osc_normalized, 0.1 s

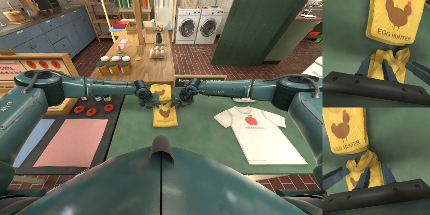R 544 -88 42, 24 29 -92, 10 -96 -28, 36. L 541 43 38, 26 -26 -93, -2 -97 26, 36. Base. Head 0 50. Camera 107 0 550, 64 0 -77, 0 -100 0

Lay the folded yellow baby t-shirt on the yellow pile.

[-0.003, 0.001, -0.019, -0.003, 0.000, -0.005, 0.35, 0.004, -0.001, -0.025, 0.004, 0.007, -0.001, 0.35, 0.000, 0.000, 0.000, 0.000, 0.000]
